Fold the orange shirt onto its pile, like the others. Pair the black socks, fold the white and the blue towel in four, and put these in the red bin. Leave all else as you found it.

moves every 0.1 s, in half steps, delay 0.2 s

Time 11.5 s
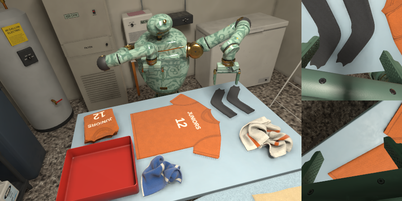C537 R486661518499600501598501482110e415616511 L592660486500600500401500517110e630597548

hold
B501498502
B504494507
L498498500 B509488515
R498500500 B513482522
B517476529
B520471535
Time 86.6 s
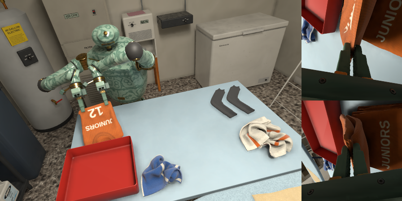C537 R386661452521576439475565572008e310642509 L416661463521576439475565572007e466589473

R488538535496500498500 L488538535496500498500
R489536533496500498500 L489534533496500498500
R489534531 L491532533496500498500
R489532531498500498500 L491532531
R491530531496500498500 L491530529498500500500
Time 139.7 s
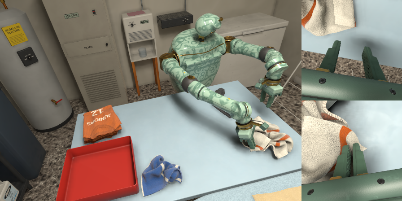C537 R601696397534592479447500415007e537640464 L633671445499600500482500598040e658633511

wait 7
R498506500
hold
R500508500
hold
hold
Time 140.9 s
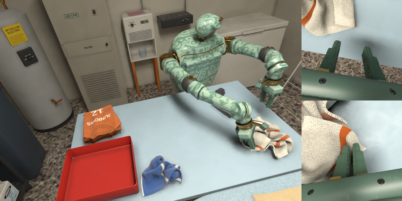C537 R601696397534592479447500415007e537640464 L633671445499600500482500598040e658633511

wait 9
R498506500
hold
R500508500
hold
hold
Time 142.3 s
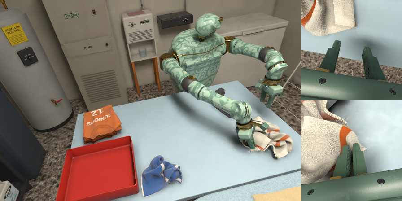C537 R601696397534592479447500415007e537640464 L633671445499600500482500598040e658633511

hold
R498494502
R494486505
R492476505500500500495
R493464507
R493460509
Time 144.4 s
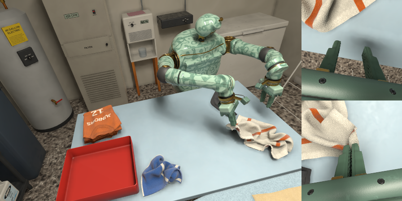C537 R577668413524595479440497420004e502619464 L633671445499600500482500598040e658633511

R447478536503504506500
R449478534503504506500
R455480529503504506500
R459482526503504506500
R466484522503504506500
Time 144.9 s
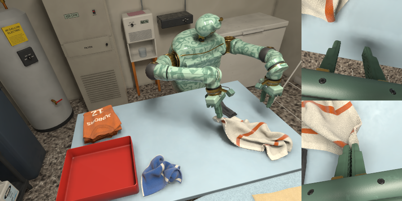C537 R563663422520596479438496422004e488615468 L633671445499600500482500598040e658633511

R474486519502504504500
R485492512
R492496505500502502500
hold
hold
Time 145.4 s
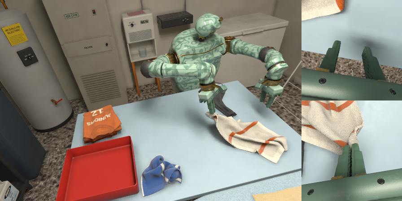C537 R557660425516597480436495423003e484613470 L633671445499600500482500598040e658633511

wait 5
R500500502500502500500 L496500502500502500500
R498502500504510500500 L484500502500512498500
R494504499508518497500 L470500501500522498500
R490508499508522497500 L456502503500528500500
R488510499508522497500 L446502504500528500500
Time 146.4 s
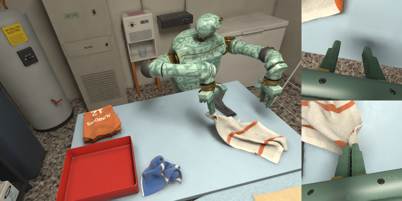C537 R557661425515597481432496426003e485613470 L631672445500600500488500599040e656633510

R488512499508524497500 L440502502500528500500
R488512497508524495500 L440502500500528500500
R486512497508524495500 L438504503500530500500
R486512497508524497500 L438506503498530500500
R486514497508522497500 L444506500498528500500
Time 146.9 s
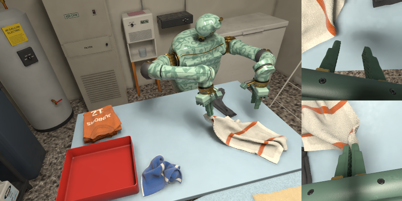C537 R554664424515598485418504442003e483616469 L616673445500600500513500599040e648635507

R486516497508522497500 L448506499500528500500
R486514497508524497500 L454510499500522500500
R486512497508524497500 L456516499500516500500
R488512497508522497500 L460524498500512500500
R488512497510524497500 L460528498500512500500
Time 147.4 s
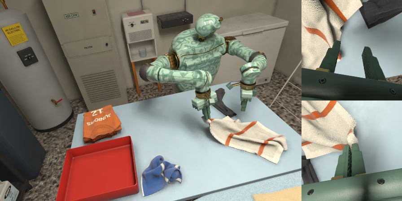C537 R551668423515598488408509461003e481618469 L602675445500600500536500593040e639637505

R488510497510524497500 L462530498498514500500
R490508499508524497500 L466530498498514500500
R490508499508524497500 L472528497500512500500
R492506499508520497500 L478520498500512500500
R496502500504514498500 L486512499
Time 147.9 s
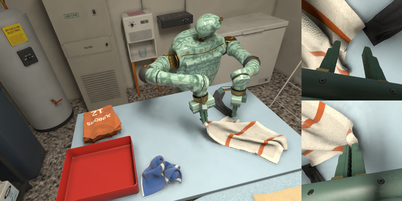C537 R548671422516599493403514482003e480620469 L593683444500600500547500588040e631642504

L496502500
hold
hold
hold
R504498502 L502498502
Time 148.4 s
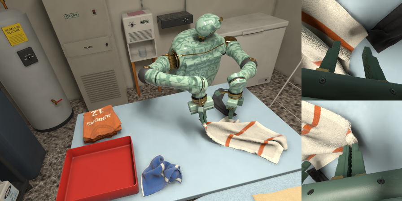C537 R547672422516598494402516490003e480621469 L590685444500600500551500586040e629643504

R508498503 L506498503 B500498499
R512500503 L513500505 B500496498
R514500503500498500500 L515500506 B499494497
R519498504 L519498506500498500500 B499493496
R525496505 L523498508 B499492496
R529498507500498498500 L527500509500498500500 B499491495
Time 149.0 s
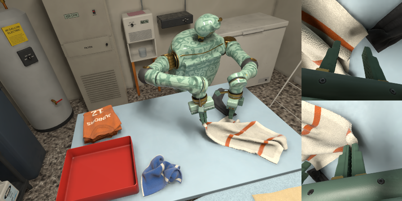C537 R547672422516599494402515490003e479621468 L590686444500600500551500586040e631644503

R533500507 L533500511500498500500 B499490494
R537500508500498500500 L535498512 B499489494
R541498508500498500500 L537498512500498500500 B499487494
R543498508500498500500e531490493 L541500512500496500500 B499486493
R543498508500498500500 L543500512 B499485492
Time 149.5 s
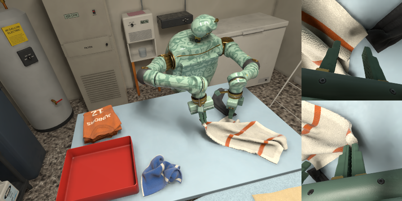C537 R547672422516599494402516490003e478620466 L591685444500600499551501586040e633645501

R547498509500496500500 L546498513502496500500 B499485491
R551498509 L548498515502496500500 B498484491
R553498508500496498500 L550498515500496498500 B498484491
R551498511 L548498515500496498500 B498483491
R553498510500496500500 L550498515500496500500 B499483491
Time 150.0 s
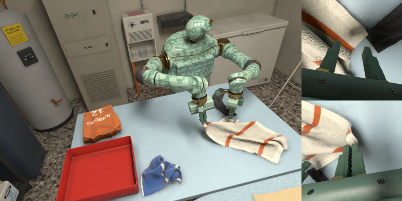C537 R547672422516599494402515491003e476619464 L590686444500600500551500586040e634646500

R553498510500496500500 L550500515 B499483491
R555498510 L552500515500496500500 B498483491
R553498510500498500500 L552498515 B498483491
R551498511500496500500 L550498517502496500500 B498483491
R551498509 L550500515 B499483491
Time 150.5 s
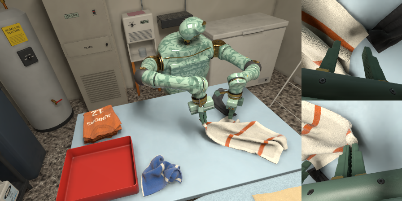C537 R547672422516598494402516491003e475619462 L590686444500600499551501586040e634646500

R549500507500498498500 L546500513500496500500 B499484491
R547498507500498498500 L544498513 B499485492
R545498509498496500500 L542498514500498500500e528508519 B498486492
R541498510 L539498512500498500500e526508517 B498487493
R537498508500498500500 L535498510500496500500e524504516 B499488493
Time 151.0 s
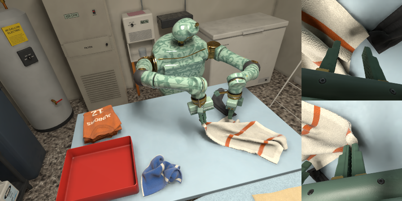C537 R546672422517598495402516491003e475619462 L590685444500600499551501586040e632647500

R535498506 L535500510 B499488494
R533498505500498500500 L531500509 B499489494
R527498505 L525498509500498500500 B499491495
R523498506 L521496508 B500493496
R519500504 L519500506 B500494497
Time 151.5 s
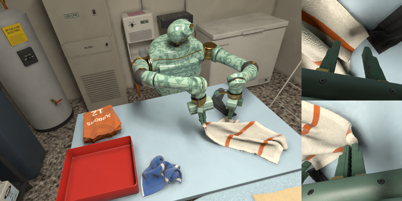C537 R546672422516599494402516490003e475619463 L589685444500600499552501586040e630648501

R515500504500498500500 L515500504 B499495498
R508498503 L508498503 B499497498
hold
hold
hold
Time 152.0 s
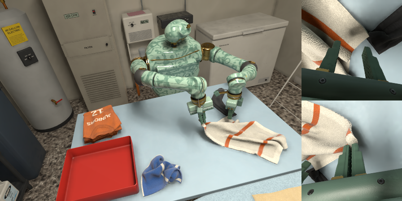C537 R546672422516598494402516490003e475620463 L589685444500600499552501586040e629648502

hold
hold
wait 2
R492500499500504500500 L492498501500496500500
R485502496502508500500 L484498498500492500500
R477502492502510500500 L476498497500492500500
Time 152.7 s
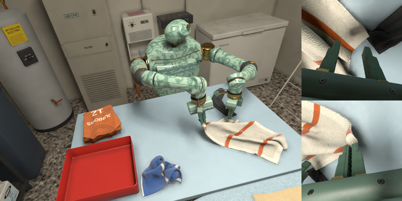C537 R546672422516598494402516491003e474620463 L589685444500600499551501586040e629648501

R475502493502510500500 L473498495500492500500
R473502491502510498500 L471498495500490500500
R473504491502510500500 L469498495500490500500
R473504491502510500500 L469500495500492500500
R473504493500510500500 L471498495500492500500
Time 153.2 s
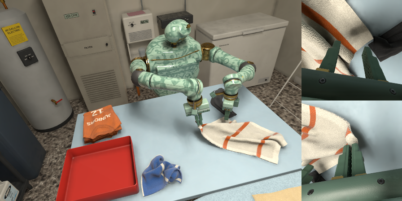C537 R540673419517598494401517499003e469620462 L583685442500600500544500590040e625646498

R477502492500510500500 L477498496500490500500
R483502496502508500500 L482498498500492500500
R492500497502506500500 L490498499500494500500
R496498500
hold
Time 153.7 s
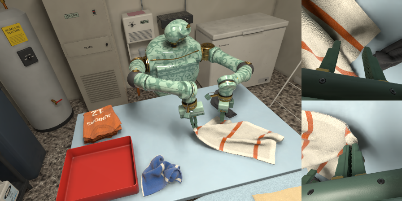C537 R534674417516599494402516507003e466621462 L577685441500600500537500593040e621645496

hold
hold
hold
L498500504500498500500
L497502508500494500500
L495502511500492500500
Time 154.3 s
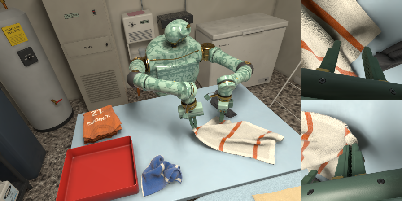C537 R534674417516599494402516508003e465621462 L576685441500600500536500593040e621645496

L495502511500490500500
L495502511500490500500
L495504513500492500500
L495504513500492500500
L495504511500492500500
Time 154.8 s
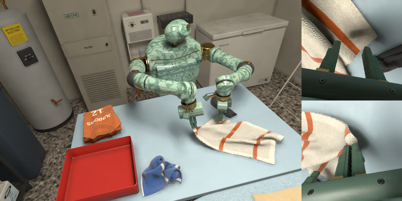C537 R534674417516599494402516508003e465621462 L575686443500600500529500596040e622645496

L495502511500492500500
L495502511500492502500
L495504511500492502500
L495506511500490500500
L495506511500490500500
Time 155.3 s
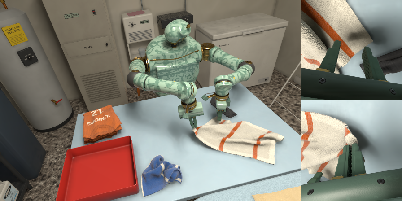C537 R534674417516599494402516508003e465621462 L574688446500600500521500598040e624645497

L495506511500490500500
L497508508500492500500
L500510504
L500510502
L500510500
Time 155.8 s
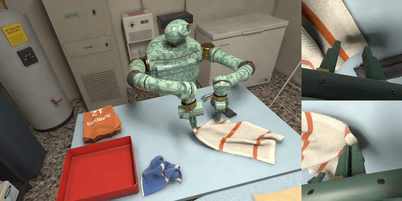C537 R534674417516599494402516508003e465621462 L573690448500600500514500599040e624646498

L498510500
L498510502
L500510502
L500510502
hold
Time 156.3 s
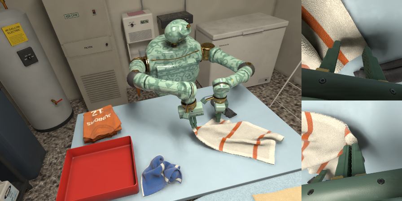C537 R534674417516599494402516508003e465621462 L573693448500600500514500599040e624648498

hold
hold
hold
L500502502
L500504502
L500506502
